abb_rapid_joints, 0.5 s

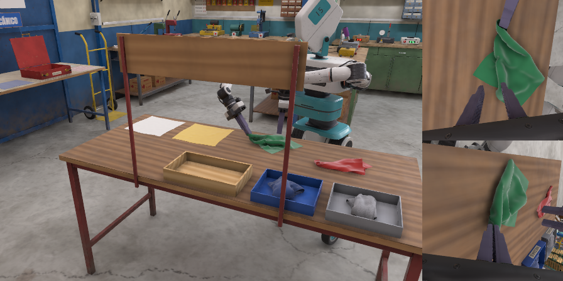R joints 84 45 -97 81 129 -62 -160, 509 -117 859, -8 67 -74, 0 74 67, 3. L joints 109 21 -109 94 108 -74 13, 463 51 913, 1 -7 -100, -82 -57 3, 40. Torso joints 312. Base. Camera 1794 982 1523, -62 -68 -39, -74 68 0
T_ROB_R: MoveAbsJ [84.2,45.2,-96.8,81.2,129.0,-61.9,-160.0], vmax, fine, tool0;
T_ROB_R: g_MoveTo 2.7;
T_ROB_L: MoveAbsJ [109.1,21.1,-108.5,93.7,108.3,-74.2,12.7], vmax, fine, tool0;
T_ROB_L: g_MoveTo 39.8;
Set_torso [312.3];
Set_base [0.0,0.0,0.0];

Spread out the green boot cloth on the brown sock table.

T_ROB_R: MoveAbsJ [84.2,45.2,-96.8,81.1,129.1,-61.9,-160.1], vmax, fine, tool0;
T_ROB_R: g_MoveTo 5.1;
T_ROB_L: MoveAbsJ [104.1,15.9,-110.9,80.1,108.4,-75.8,5.5], vmax, fine, tool0;
